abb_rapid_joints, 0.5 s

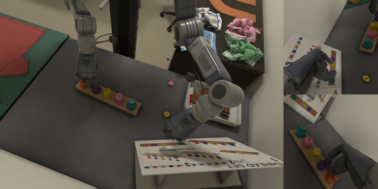R joints 20 -1 -51 102 -16 -65 25, 427 -36 90, 4 1 -100, 99 14 4, 18, tips 14 27 125, 24 60 126, 6 60 125, -10 43 57, -22 41 52. L joints 27 50 -13 46 41 -86 -65, 599 307 147, -11 2 -99, -64 76 8, 14, tips 15 -26 125, 15 -67 125, 6 -43 74, -10 -40 66, -21 -39 59. Torso joints 717. Base. Camera 819 173 740, -50 1 -87, -14 99 9
T_ROB_R: MoveAbsJ [19.9,-1.3,-50.9,101.7,-16.5,-64.6,24.7], vmax, fine, tool0;
T_ROB_R: g_MoveTo 18.0;
T_ROB_R: Set_thumb [14.1,27.3,124.7];
T_ROB_R: Set_index [23.5,60.2,125.8];
T_ROB_R: Set_middle [5.7,60.4,125.1];
T_ROB_R: Set_ring [-10.1,42.6,57.3];
T_ROB_R: Set_little [-21.6,40.8,52.3];
T_ROB_L: MoveAbsJ [26.8,50.5,-12.7,46.5,40.9,-86.4,-65.3], vmax, fine, tool0;
T_ROB_L: g_MoveTo 13.8;
T_ROB_L: Set_thumb [15.4,-26.5,124.6];
T_ROB_L: Set_index [15.1,-67.2,125.1];
T_ROB_L: Set_middle [6.3,-43.4,74.0];
T_ROB_L: Set_ring [-9.6,-40.4,65.7];
T_ROB_L: Set_little [-21.1,-39.1,59.3];
Set_torso [716.8];
Set_base [0.0,0.0,0.0];

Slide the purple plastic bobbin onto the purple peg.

T_ROB_R: MoveAbsJ [19.9,-1.6,-50.9,101.0,-16.8,-63.8,25.0], vmax, fine, tool0;
T_ROB_R: g_MoveTo 3.3;
T_ROB_R: Set_thumb [15.1,36.3,122.7];
T_ROB_R: Set_index [22.7,55.8,124.6];
T_ROB_R: Set_middle [6.1,56.9,123.9];
T_ROB_R: Set_ring [-10.3,42.0,57.5];
T_ROB_R: Set_little [-21.0,40.0,53.1];
T_ROB_L: g_MoveTo 14.0;
T_ROB_L: Set_thumb [15.3,-26.6,124.6];
T_ROB_L: Set_index [14.9,-67.2,125.1];
T_ROB_L: Set_middle [6.1,-43.4,74.1];
T_ROB_L: Set_ring [-9.6,-40.4,65.8];
T_ROB_L: Set_little [-20.6,-39.1,59.4];
Set_base [-0.1,0.0,0.0];
